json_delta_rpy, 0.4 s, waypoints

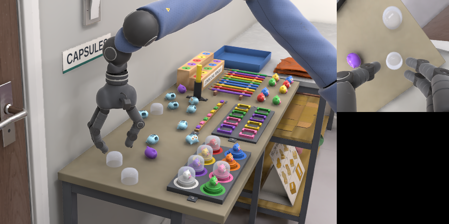R 696 -688 848, 0 0 -100, 91 -41 0, 52, tips 0 -38 177, 15 36 178, -15 36 178. Base. Camera 1520 265 1452, -68 -63 -37, -69 72 5

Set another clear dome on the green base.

{"arm": {"position": {"x": 1.6, "y": -0.2, "z": -30.1}, "rotation": {"roll": -0.1, "pitch": -0.2, "yaw": 0.0}, "thumb": {"thumb_x": 0.0, "thumb_y": -0.4, "thumb_z": -0.2}, "index": {"index_x": 0.0, "index_y": 0.3, "index_z": -0.1}, "middle": {"middle_x": 0.0, "middle_y": -0.3, "middle_z": 0.1}}}
